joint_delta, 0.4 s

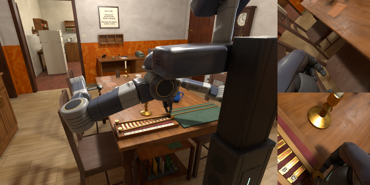R joints 30 50 -77 90 39 -85 37, 476 -72 833, -31 -6 -95, 92 24 -32, 5, tips 16 31 124, 16 58 125, 7 45 63, -10 43 56, -22 42 51. L joints 85 76 -85 82 85 -57 -15, 499 471 932, 0 -1 -100, -99 15 0, 18, tips 15 -24 124, 15 -70 125, 6 -43 74, -10 -40 66, -21 -39 60. Torso joints 575. Base. Camera -413 464 1375, 88 -30 -36, -33 -94 -1

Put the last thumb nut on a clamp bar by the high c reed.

R502497498498498503498495t501512497i502489496r500500500l500500500 L500500500501500500501500t500500500i500500500m500500500r500500500l500500500 B500500500
